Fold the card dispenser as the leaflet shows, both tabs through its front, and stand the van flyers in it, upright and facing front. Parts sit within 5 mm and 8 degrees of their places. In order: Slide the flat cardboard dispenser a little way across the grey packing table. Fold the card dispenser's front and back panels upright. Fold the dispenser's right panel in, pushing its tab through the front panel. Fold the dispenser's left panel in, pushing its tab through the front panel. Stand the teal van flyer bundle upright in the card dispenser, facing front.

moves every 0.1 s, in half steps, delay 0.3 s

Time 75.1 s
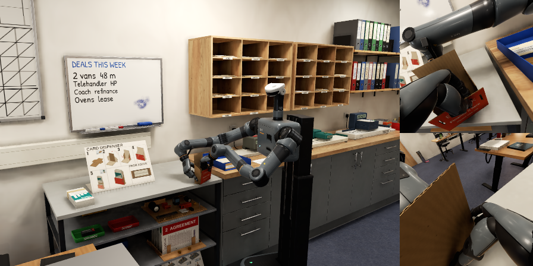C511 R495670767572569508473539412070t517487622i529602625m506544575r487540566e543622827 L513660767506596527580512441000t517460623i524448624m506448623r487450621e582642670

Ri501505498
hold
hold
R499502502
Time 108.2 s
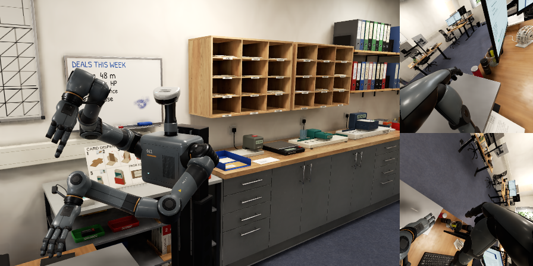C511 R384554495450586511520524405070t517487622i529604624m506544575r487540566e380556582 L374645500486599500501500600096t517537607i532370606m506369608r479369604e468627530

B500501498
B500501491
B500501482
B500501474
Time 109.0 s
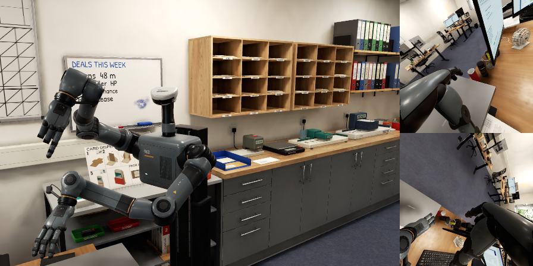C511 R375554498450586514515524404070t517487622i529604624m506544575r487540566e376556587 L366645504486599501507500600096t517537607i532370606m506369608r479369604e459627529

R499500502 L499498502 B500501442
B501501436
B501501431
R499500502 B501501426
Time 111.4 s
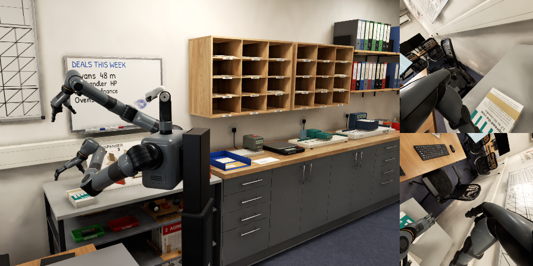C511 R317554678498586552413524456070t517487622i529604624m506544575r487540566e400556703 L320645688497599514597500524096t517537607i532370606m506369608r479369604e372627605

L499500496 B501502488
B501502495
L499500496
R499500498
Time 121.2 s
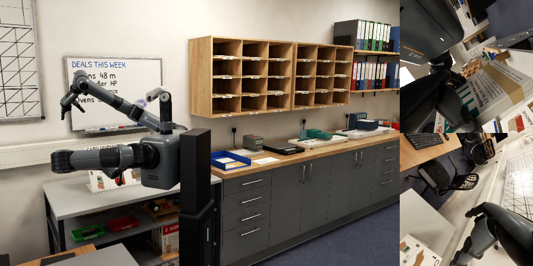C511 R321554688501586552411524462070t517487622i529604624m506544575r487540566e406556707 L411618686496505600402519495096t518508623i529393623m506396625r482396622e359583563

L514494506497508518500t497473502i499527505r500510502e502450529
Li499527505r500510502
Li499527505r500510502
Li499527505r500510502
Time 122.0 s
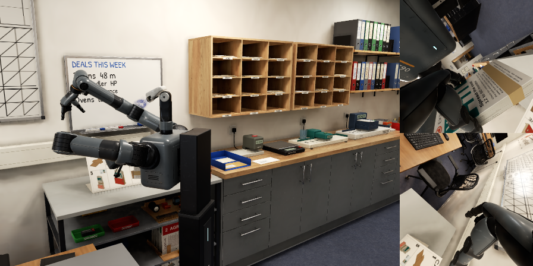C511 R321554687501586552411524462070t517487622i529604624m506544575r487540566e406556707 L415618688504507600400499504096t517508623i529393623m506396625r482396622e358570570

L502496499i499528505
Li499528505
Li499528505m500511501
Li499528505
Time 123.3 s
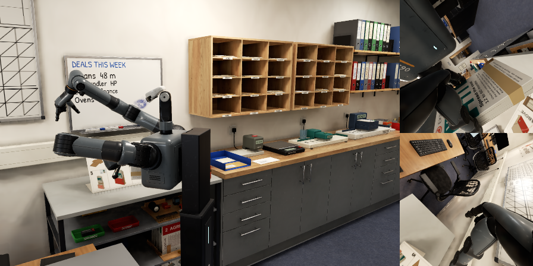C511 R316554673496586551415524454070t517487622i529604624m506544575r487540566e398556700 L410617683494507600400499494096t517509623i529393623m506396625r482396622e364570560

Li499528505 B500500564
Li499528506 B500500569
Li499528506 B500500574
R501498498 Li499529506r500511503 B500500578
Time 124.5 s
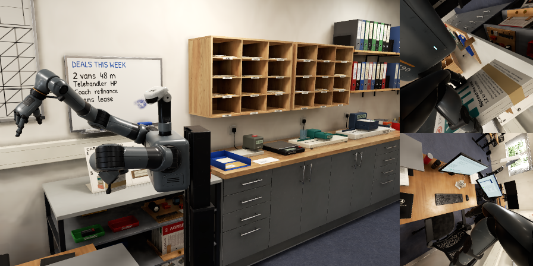C511 R320554569466586539461524411070t517487622i529604624m506544575r487540566e369556642 L389618635434507575425499434096t517509623i529393623m506396625r482396622e428570510

Lt497472502i499528505r500510502 B500500574
Li499528505r500510502 B500500570
Li499528505r500510502 B500500564
Li499528505r500510502 B500500558
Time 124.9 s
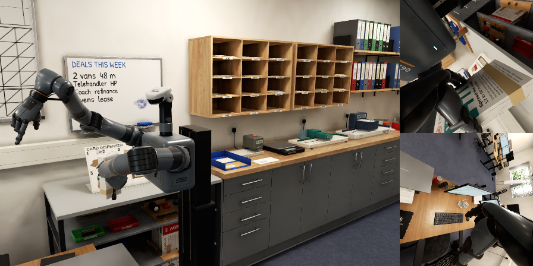C511 R338554536458586530482524405070t517487622i529604624m506544575r487540566e369556618 L389618616419507558442499418096t517508623i529393623m506396625r482395622e457570504

Li499528505r500510502 B500500553
R499500502 L499498502i499528505r500510502 B500500546
Li499528505r500510502 B500500539
Lt498472502i499528505r500510502 B500500530
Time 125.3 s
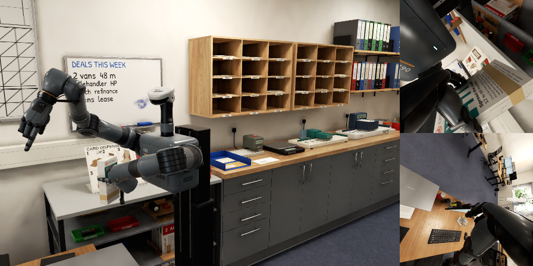C511 R359553512453586521502524403070t517487622i529604624m506544575r487540566e372556600 L393617600409507540459499409096t517508623i529393623m506396625r482395622e479570504

R497498505 Li499528505r500510502 B500500523
Li499528505r500510502 B500500515
R497500503 L499498504i499528505r500510502 B500500507
R499500502 Li499528505r500510502
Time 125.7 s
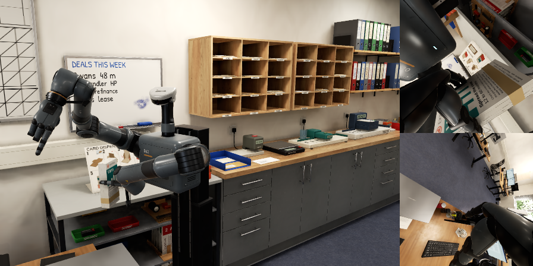C511 R370553503451586516510524403070t517487622i529604624m506544575r487540566e375556591 L396617594406507532468499405096t517508623i529393623m506396625r482395622e491570505

Li499528505r500510502
Li499528505r500510502
Li499528505r500510502
Li499528505r500510502
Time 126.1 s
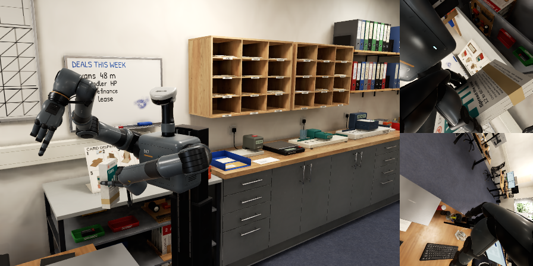C511 R370554503451586516511524404070t517487622i529604624m506544575r487540566e375556590 L396618594405507532468499405096t517508623i529393623m506396625r482395622e493570506

Li499528505r500510502
Li499528505r500510502
Li499528505r500510502
Li499528505r500510502
Li499528505r500510502
Li499528505r500510502 B498500499
Li499528505r500510502 B493500498
Li499528505r500510502 B486500496
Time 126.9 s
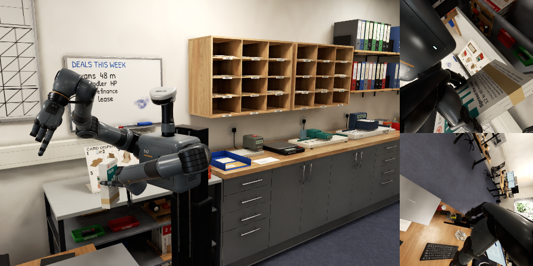C511 R370554503451586516511524404070t517487622i529604624m506544575r487540566e375556590 L396617594405507532468499405096t517508623i529393623m506396625r482395622e493570506

Li499528505r500510502 B480500494
Li499528505r500509502 B474500492
Li499528505r500509502 B467500490
Li499528505r500510502 B461500489
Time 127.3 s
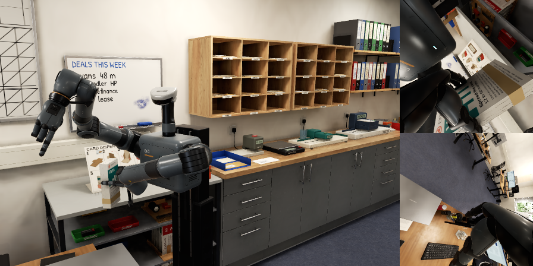C511 R371554506451586517510524404070t517487622i529604624m506544575r487540566e378556595 L398618597406508533467500405096t517508623i529393623m506396625r482395622e495570510

Li499528505r500510502 B456501487
Lt499472502i499529505r500510502 B451501485
Li499529505r500509502 B447501485
Li499529505r500509502 B442501485
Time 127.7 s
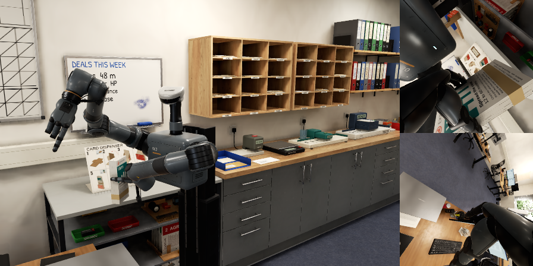C511 R377554521452586518507524403070t517487622i529604624m506544575r487540566e388556611 L407618611407507535464500407096t517508623i529393623m506396625r482395622e501570521

Li499529505r500509502 B438501482
Li499529505r500509502 B435501481
Li499529505r500509502 B433501480
R501498504 Lt498472502i499529505r500509502 B430501479
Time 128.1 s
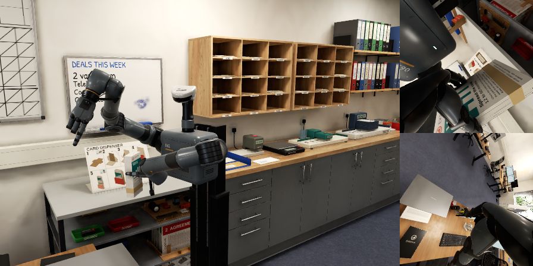C511 R387554544453586520502524403070t517487622i529604624m506544575r487540566e403556634 L421618632409507540460500408096t517508623i529393623m506396625r482395622e512570539

Li499529505r500509502 B428501479
Li499529505r500509502 B428502479
Li499529505r500509502 B427502478
Li499529505r500509502 B427502479
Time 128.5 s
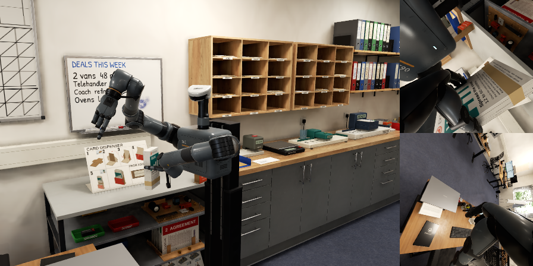C511 R402554572454586523496524403070t517487622i529604624m506544575r487540566e423556661 L441618658411507545454500411096t517508623i529393623m506396625r482395622e526570559

Li499529505r500509502 B428501481
Li499529505r500509502 B430501481
Li499529505r500509502 B431501480
Li499529505m500510501r500509502 B434502479
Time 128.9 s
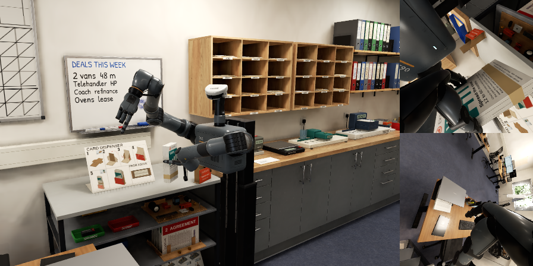C511 R422553605456586526489524404070t517487622i529604624m506544575r487540566e446556688 L467617687415507552448499415096t517508623i529393623m506396625r482395622e542570579

R500500500 Li499529505r500509502 B437501481
R499500498 Li499529505r500509502 B440501484
Li499529505r500509502 B444501485
Li499529505r500509502 B449501484
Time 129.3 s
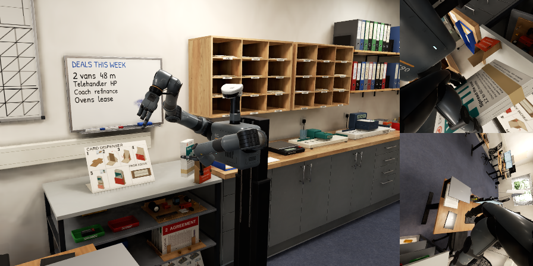C511 R439553630457586529483524404070t517487622i529604624m506544575r487540566e469556711 L490617709418507557443499418096t517508623i529393623m506396625r482395622e558570597

Li499529505r500509502 B454501487
Li499529505r500509502 B459501489
Li499529505r500509502 B465501490
Li499529505r500509502 B470500492
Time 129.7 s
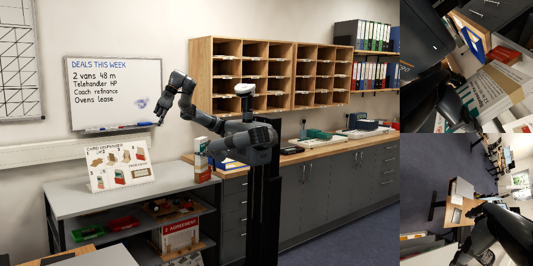C511 R455553648459586531479524405070t517487622i529604624m506544575r487540566e488556728 L509617726421507561439499421096t517508623i529393623m506396625r482395622e571570610

Li499529505r500509502 B476500494
Li499529505r500509502 B483500496
Li499529505r500509502 B490500496
Li499529505r500509502
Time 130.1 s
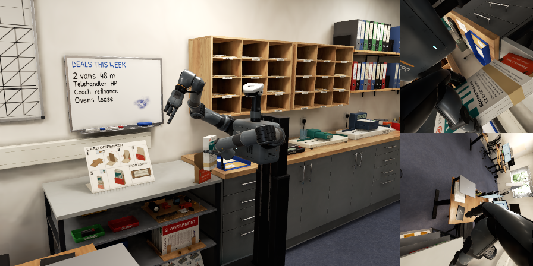C511 R463553658459586532477524406070t517487622i529604624m506544575r487540566e499556738 L519617734422507562437499422096t517508623i529393623m506396625r482395622e580571618

Li499529505r500509502
Li499529505r500509502
Li499529505r500509502
Li499529505r500509502
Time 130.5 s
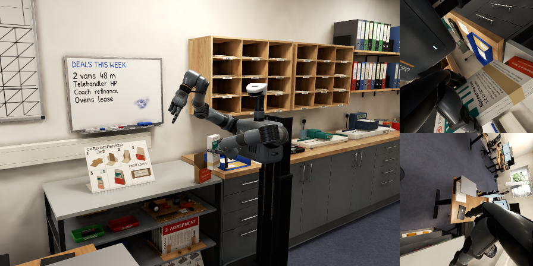C511 R466553660459586532476524406070t517487622i529604624m506544575r487540566e501556740 L522617736423507563437499423096t517508623i529393623m506396625r482395622e581570619

Li499529505r500509502
Li499529505r500509502
Li499529505r500509502
Li499529505r500509502
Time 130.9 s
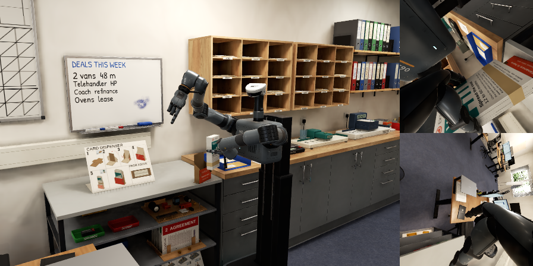C511 R465553660460586532476524406070t517487622i529604624m506544575r487540566e501556740 L522617736423507563437499423096t517508623i529393623m506396625r482395622e581570619

Li499529505r500509502
L500496506i499529505r500509502
L491492534501502502500i499529505r500509502
L481486562501506502500i499529505r500509502
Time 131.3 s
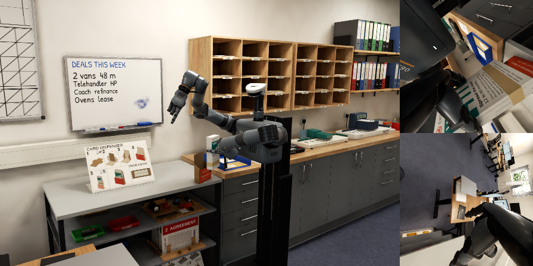C511 R465554660460586532476524406070t517487622i529604624m506544575r487540566e501556740 L522618736423507563437499423096t517508623i529393623m506396625r482395622e581570619

L474484576502508501500i499529505r500509502
L472484577502506501500i499529505r500509502
L476484576502506501500i499529505r500509502
L479482571501506504500i499529505r500509502
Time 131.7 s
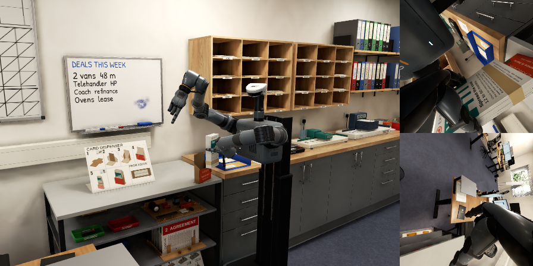C511 R465553660460586532476524406070t517487622i529604624m506544575r487540566e501556740 L518615747425506566434499425096t517508623i529393623m506396625r482395622e570573625

L488486545i499529505r500509502e465512531
Li499530505r499509502
L502498499502500499500i499530505r499509502
Li499530505r499509502
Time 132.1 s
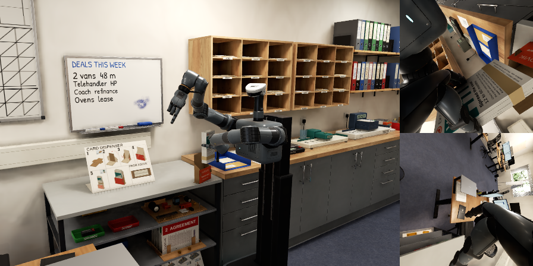C511 R465554660460586532476524406070t517487622i529604624m506544575r487540566e501556740 L514613761428505569431499427096t517508623i529393623m506396625r482395622e558575634

L501498498i499530505r499509502
L499498502i499530505r499509502
L484506515i499530505r499509502
L468516526i499530505r499509502
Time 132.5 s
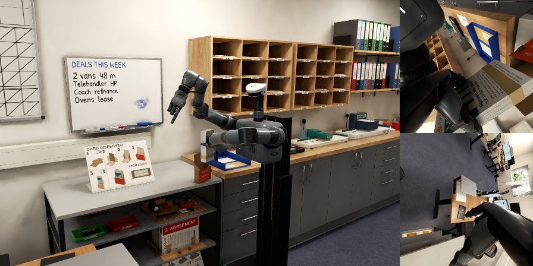C511 R465554660460586532476524406070t517487622i529604624m506544575r487540566e501556740 L514613761427504569431500427096t517508623i529393623m506396625r482395622e558576634

L462524528i499530505r499509502
L467528524i499530505r499508502
L481536514i499530505r499508502
L495546504i499530505r499509502
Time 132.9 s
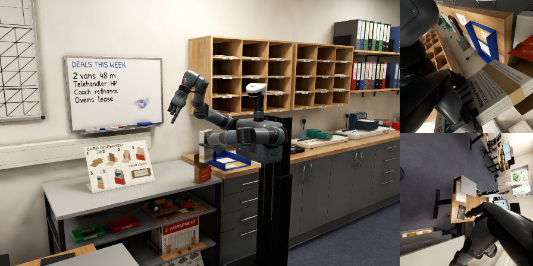C511 R465553660460586532476524406070t517487622i529604624m506544575r487540566e501556740 L509615765428504569431500427096t517508623i529393623m506396625r482395622e554578639

L502554499i500530505r499509502
L502558499501498502500i500530505r499509502
L502566501i500530505r499509502
L500574500i500530505r499509502
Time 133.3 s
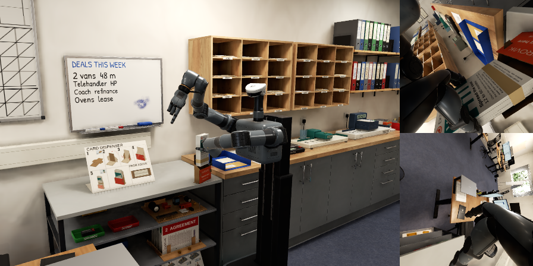C511 R465553660460586532476524406070t517487622i529604624m506544575r487540566e501556740 L505626768428504569431500427096t517508623i529393623m506396625r482395622e551586642

L502574501t497472502i500530505r499509502
L504568501i500530505r499509502
L504552499i500530505r499509502
L502536499t498480503i500522505m500508501r500507502
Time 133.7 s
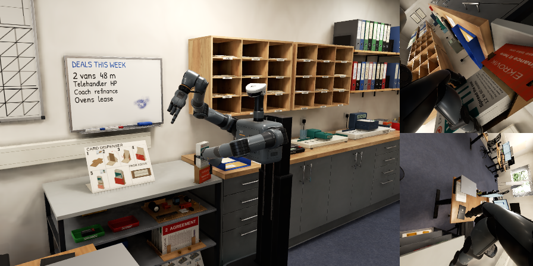C511 R465554660460586532476524406070t517487622i529604624m506544575r487540566e501556740 L505642768427504568432499427096t517508623i529393623m506396625r482395622e550597644

L500516500t499493501i500507502m500503500r500502501
Lt501500500i500499500m500499500r500499500
Lt501500500i500499499r500499499
Lt501502500i500500499m500498499r500499499
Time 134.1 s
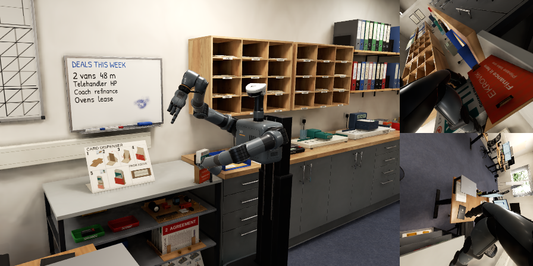C511 R465553660460586532476524406070t517487622i529604624m506544575r487540566e501556740 L505650768427503568432500427096t516510622i529393623m506396625r482395622e550603646

Lt500502500i500497498m500498499r500498498
L500502500t501505499i501495496m500494497r499494497
Lt501512494i501487490m500489494r499492495
Lt501511493i501490492m500492495r499492495
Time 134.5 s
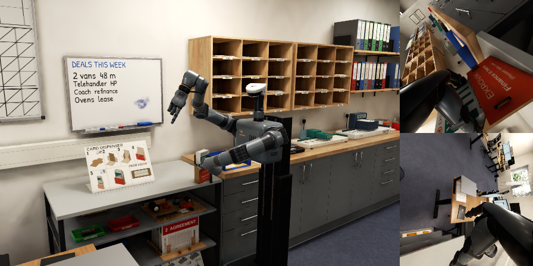C511 R465553660460586532476524406070t517487622i529604624m506544575r487540566e501556740 L505650768427504568432499427096t516513621i529391622m506393625r482393621e550602646

Lt500506496i501496497m500497498r500496497
Lt500499500i500502502r500499500
Lt500497502i499505504
Li499504503
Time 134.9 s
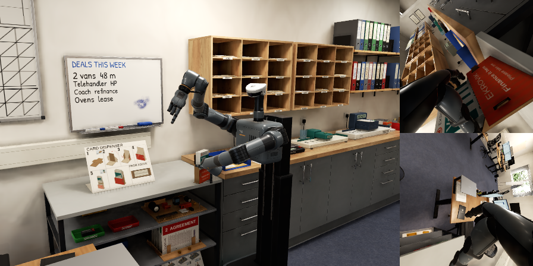C511 R465554660460586532476524406070t517487622i529604624m506544575r487540566e501556740 L505651768427504568432499427096t517525615i531380614m506384619r481384616e550603646

Lt500499500
hold
hold
hold
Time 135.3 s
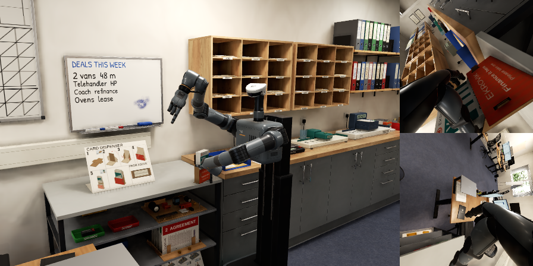C511 R465553660460586532476524406070t517487622i529604624m506544575r487540566e501556740 L505650768427504568432499427096t517522617i530385618m506384620r481384616e550603646

hold
L499500498
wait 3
L518494489
L536486475
L548474465
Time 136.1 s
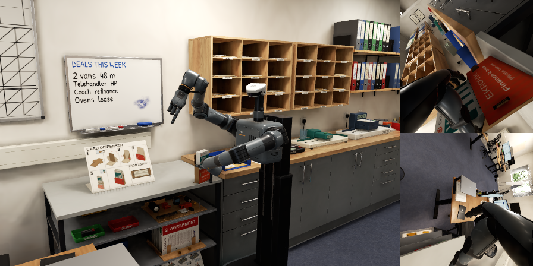C511 R465553660460586532476524406070t517487622i529604624m506544575r487540566e501556740 L505651768427504568432499427096t517522617i530385618m506384620r481384616e550603645

L553462462
L559450460
L558448462
L535468477
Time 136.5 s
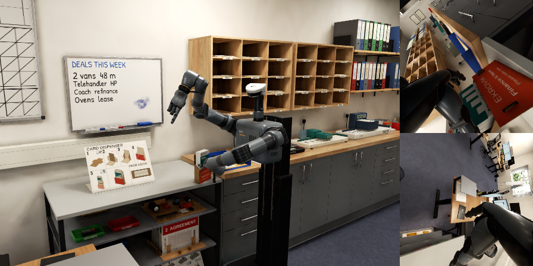C511 R465553660460586532476524406070t517487622i529604624m506544575r487540566e501556740 L515645761427504568432499427096t517522617i530385618m506384620r481384616e556599636

L510488493
hold
hold
hold
